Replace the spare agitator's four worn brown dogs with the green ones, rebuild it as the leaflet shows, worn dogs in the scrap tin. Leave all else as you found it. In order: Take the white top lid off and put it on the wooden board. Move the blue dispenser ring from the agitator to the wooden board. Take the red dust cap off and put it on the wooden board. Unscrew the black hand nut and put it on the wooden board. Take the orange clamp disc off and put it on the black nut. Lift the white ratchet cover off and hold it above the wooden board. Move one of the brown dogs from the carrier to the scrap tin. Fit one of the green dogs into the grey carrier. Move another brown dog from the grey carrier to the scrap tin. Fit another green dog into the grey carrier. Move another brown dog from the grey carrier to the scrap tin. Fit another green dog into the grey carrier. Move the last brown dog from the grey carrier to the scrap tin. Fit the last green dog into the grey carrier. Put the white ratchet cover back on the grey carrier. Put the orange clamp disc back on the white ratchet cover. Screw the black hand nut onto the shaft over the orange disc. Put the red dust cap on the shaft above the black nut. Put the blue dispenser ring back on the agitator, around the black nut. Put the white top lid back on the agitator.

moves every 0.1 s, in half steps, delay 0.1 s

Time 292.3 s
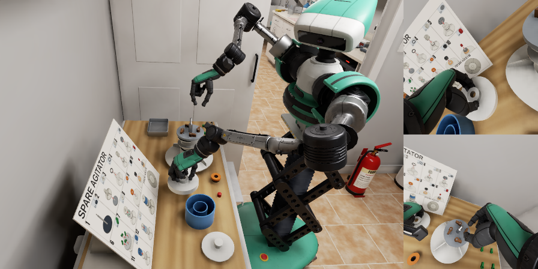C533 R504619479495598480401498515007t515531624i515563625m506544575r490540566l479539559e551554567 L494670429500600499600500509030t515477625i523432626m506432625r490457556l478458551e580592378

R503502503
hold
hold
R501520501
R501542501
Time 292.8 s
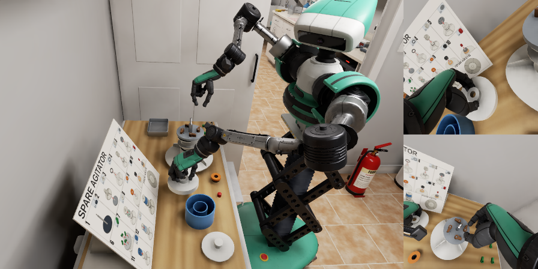C533 R504619479496598480402500517007t515531624i515563625m506544575r490540566l479539559e551555566 L494670429500600499600500509030t515477625i523432626m506432625r490457556l478458551e580592378

R501560501
R500560500e487518491
R501560499e488516489
R501558499e487518488
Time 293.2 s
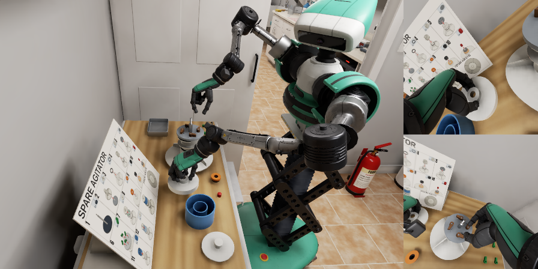C533 R504631480496598480401500517007t515531624i515563625m506544575r490540566l479539559e548559564 L494670429500600499600500509030t515477625i523432626m506432625r490457556l478458551e580592378

R501556501e487520493
R501548501
R501530501
hold
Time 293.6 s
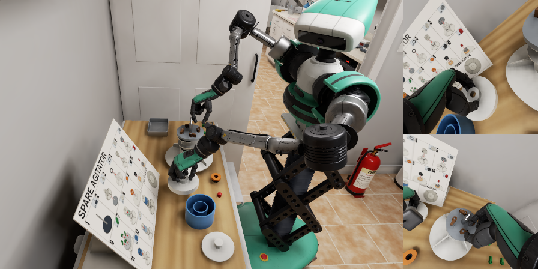C533 R505641480497598480401500517007t515531624i515563625m506544575r490540566l479539559e546562563 L494670429500600499600500509030t515477625i523432626m506432625r490457556l478458551e580592378

hold
hold
hold
R497510500
R496522502
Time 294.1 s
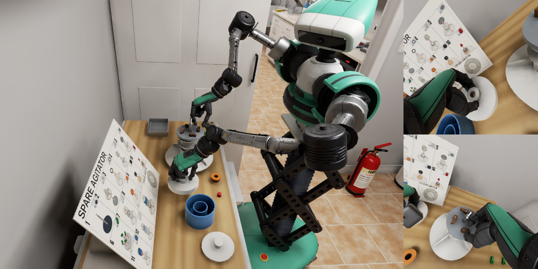C533 R504642480496598480402500517007t515531624i515563625m506544575r490540566l479539559e545563563 L494670429500600499600500509030t515477625i523432626m506432625r490457556l478458551e580592378

R499528501
R500524500
R500514500
hold
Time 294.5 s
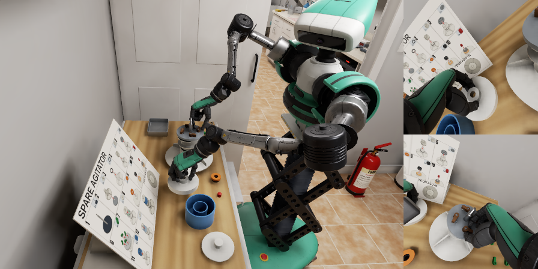C533 R504647480496598480401500517007t515531624i515563625m506544575r490540566l479539559e544565562 L494670429500600499600500509030t515477625i523432626m506432625r490457556l478458551e580592378

R501500501
hold
hold
Rt500504500i501496500
hold
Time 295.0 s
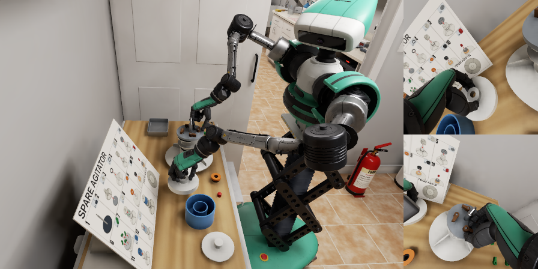C533 R504647480496598480402500517007t515531624i515563625m506544575r490540566l479539559e544565562 L494670429500600499600500509030t515477625i523432626m506432625r490457556l478458551e580592378

Rt500504500
R500498500t500504500i500496500
R500494500t500504500i500496500
R500490500499498499500t499500500i499500500
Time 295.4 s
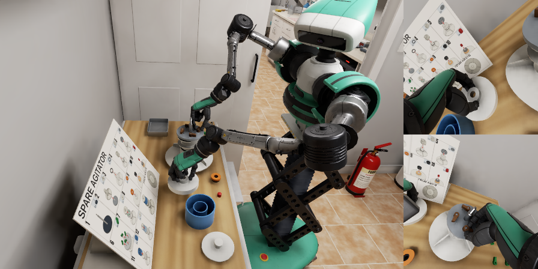C533 R504647480496598480402500517001t515535624i516559626m506543575r490540566l479539559e544565562 L494670429500600499600500509030t515477625i523432626m506432625r490457556l478458551e580592378

R499490504499492499500t500504498i500496498m500500499r500500499l500500499
R498494511500486500500t501508497i501493497m500500497r500500497l500500497
R492498517499476501500l501500497e510498534
R488498522499468501500t501506499i501495499m500500497r500500497e513498542
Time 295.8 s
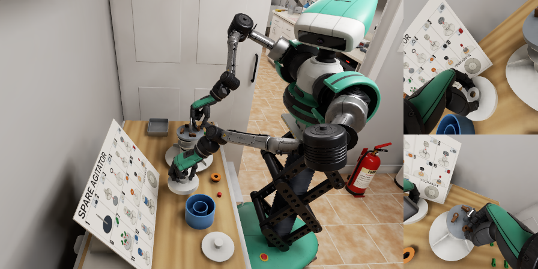C533 R504646481498598480401500511000t515536624i516557625m506544573r490540564l479539558e545565566 L494670429500600499600500509030t515477625i523432626m506432625r490457556l478458551e580592378

R482498525500462500500t501505499i501496499m500500497r500500497l501501497
R480500522500462500500t501506499i501495499m500500497
R475502518500462500500t501505499i501496499m500500497r500500497
R472500512499460499500i500496499m500500497r500501498l500501499
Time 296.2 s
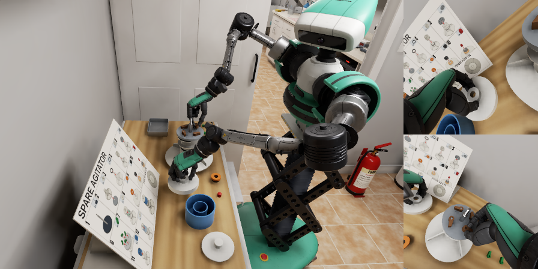C533 R500646485503598480401500485000t515536624i516557625m506544569r490540561l479540555e548566575 L494670429500600499600500509030t515477625i523432626m506432625r490457556l478458551e580592378

R471498508499462499500i500497499
R473498505500466500500
R479498502500474500500t501506498i501496498m500500499r500501499e500502500
R486498500499482501500t501507498i501494498m500500498l500500499
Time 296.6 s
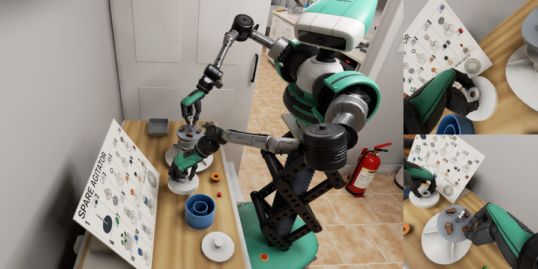C533 R495646487508598481408500461000t515535624i516557625m506544567r490541560l479541554e548568577 L494670429500600499600500509030t515477625i523432626m506432625r490457556l478458551e580592378

R493496499t501504499i500496499m500500499
R499490499
R500482500l500500501
R501474501m500500501
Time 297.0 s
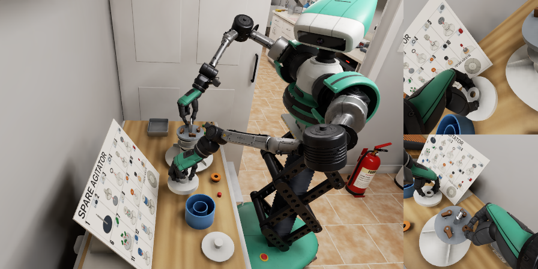C533 R494645487509598481410500456000t515536624i516557625m506544566r490541559l479541553e548568578 L494670429500600499600500509030t515477625i523432626m506432625r490457556l478458551e580592378

R500464500
R501460499
R501472499
R501488501
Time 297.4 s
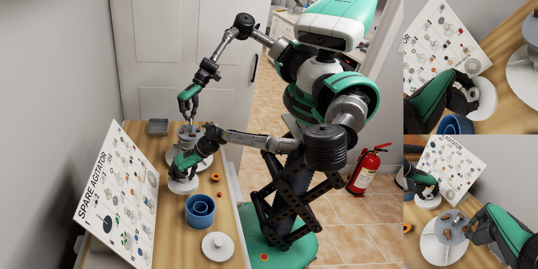C533 R494638487509598481410499456000t515536624i516557625m506544567r490541559l478541554e550566579 L494670429500600499600500509030t515477625i523432626m506432625r490457556l478458551e580592378

R501498501
hold
hold
R485498522i500497499r500500501
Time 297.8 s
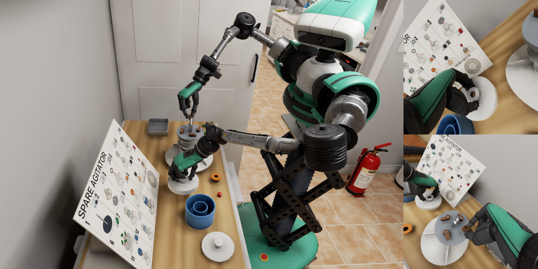C533 R494637487509598481410500456000t515536624i516557625m506544567r490541559l478541554e550566579 L494670429500600499600500509030t515477625i523432626m506432625r490457556l478458551e580592378

R470496546500502500500t500503499m500500501e509504522
R453496571500504500500
R446498581500504500500
R438516581500504500500
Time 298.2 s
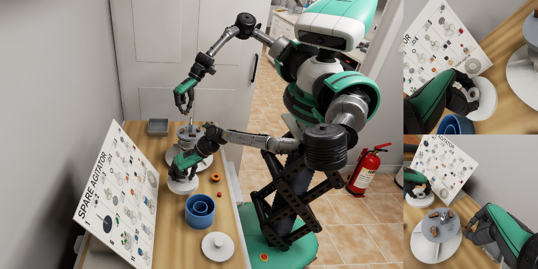C533 R486637499509598481409500458000t515535624i516558625m506544568r490541560l478541554e552568585 L494670429500600499600500509030t515477625i523432626m506432625r490457556l478458551e580592378

R433532574500504500500
R430550560500504500500e486536498
R429560549500504500500t501505499i501496499l501500501
R431568542500504500500i501495499
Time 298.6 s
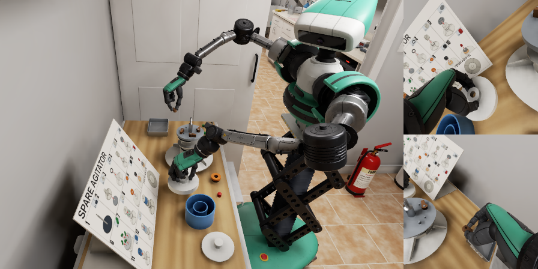C533 R472646512509598481408500460000t515535624i516558625m506544568r490541560l479541554e550576586 L494670429500600499600500509030t515477625i523432626m506432625r490457556l478458551e580592378

R432572540500504500500t501506498i501494498l501500500
R432572540500504503500t501507498i501493498m500500499r500500499l500500499
R433570539500504503500t501508498i501492497m500500498r499501498l500500498
R439570536500504503500i501493498
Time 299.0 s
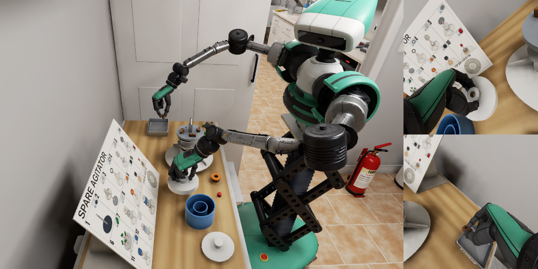C533 R458660521508598481407500462000t515536624i516557625m506544567r490542559l479541554e545588581 L494670429500600499600500509030t515477625i523432626m506432625r490457556l478458551e580592378

R450568527499504501500m500500498
R468562517r500500499
R483550509
R494530503
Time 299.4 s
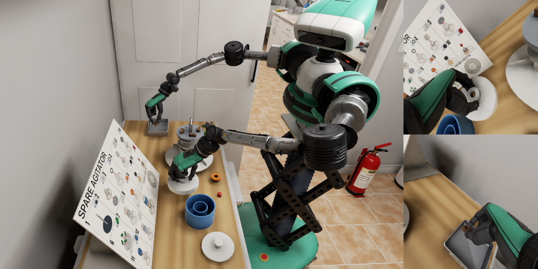C533 R451673525508598480407500464000t515536624i516557626m506544565r490542558l479541553e543600575 L494670429500600499600500509030t515477625i523432626m506432625r490457556l478458551e580592378

Rt500505498i501494498
Rt500504499i500495499m500500501r500500501l500500501
Rm500500502r500500502
hold
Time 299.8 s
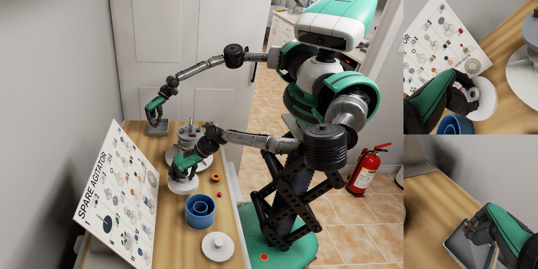C533 R451674525507598480407500464000t515536624i516557626m506544566r490542559l478541553e543601575 L494670429500600499600500509030t515477625i523432626m506432625r490457556l478458551e580592378

Ri501495498m500500502l501500501
hold
R500498500
hold
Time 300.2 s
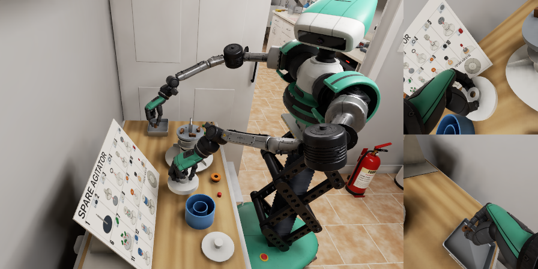C533 R451674525507598480407500464000t515535625i516557625m506544568r490542560l479541554e543601575 L494670429500600499600500509030t515477625i523432626m506432625r490457556l478458551e580592378

hold
hold
R501518501e498502493
R503538506
R503548506
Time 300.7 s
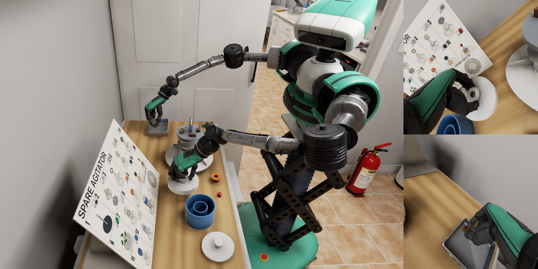C533 R451676525507598480407500464000t515535625i516557625m506544568r490542560l479541554e543602574 L494670429500600499600500509030t515477625i523432626m506432625r490457556l478458551e580592378

R501542501
R500526500
hold
hold
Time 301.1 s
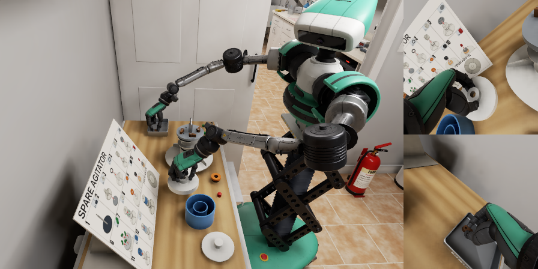C533 R451684526508598480407500464000t515535625i516557625m506544568r490542560l479541554e543606572 L494670429500600499600500509030t515477625i523432626m506432625r490457556l478458551e580592378

hold
Rt500503499i500498499
Rt501500500i500499500
Rt500499500i500501500
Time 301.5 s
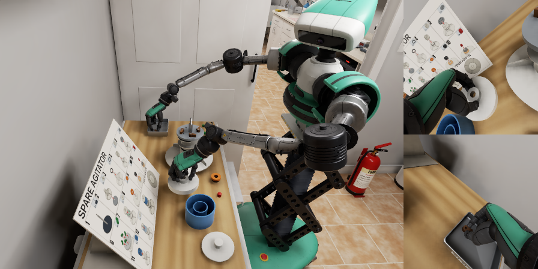C533 R451684526507598480407500464000t515535625i516557625m506544568r490542560l479541554e543606572 L494670429500600499600500509030t515477625i523432626m506432625r490457556l478458551e580592378

Rt500498500i500502500
Rt500498500i500502500
Rt500497500i500503500
Rt500496500i499504500m500500501r500500501l500500501
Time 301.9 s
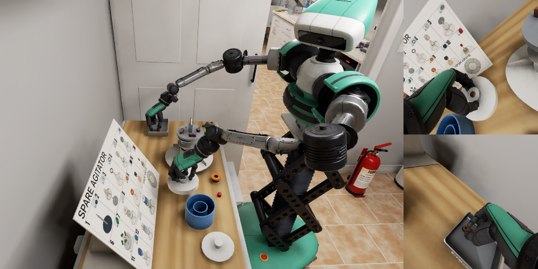C533 R451684526507598480407500464004t515533625i516559625m506544568r490542560l479541554e543606572 L494670429500600499600500509030t515477625i523432626m506432625r490457556l478458551e580592378

Rt500497500m500500502r500500502l500499502
Rt500499500l500498503
Rm500500502r500500502l500499504
Ri500501500m500500502r500500502l500499502
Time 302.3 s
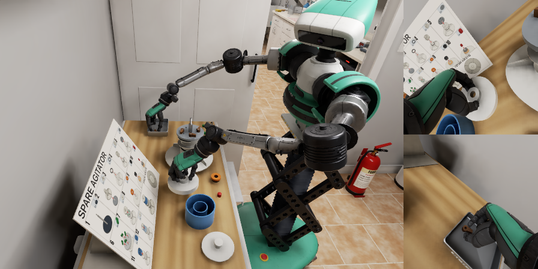C533 R451684526507598480407500464008t515530625i515562625m507544570r490542562l479539557e543606572 L494670429500600499600500509030t515477625i523432626m506432625r490457556l478458551e580592378

R500498500m500500502r500500502l500500502
R500496500m500500502r500500502
R501494499m500500502
R501482499r500499501
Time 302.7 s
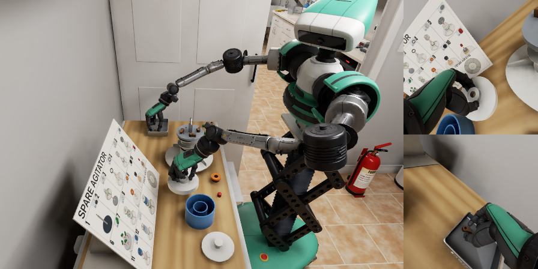C533 R451683526507598480407500464008t515530625i515563625m507544572r490542564l478539559e543605572 L494670429500600499600500509030t515477625i523432626m506432625r490457556l478458551e580592378

R501458501m500500502r500499501
R506440505
R516436509500494500500r500499501
R532452516501484499500
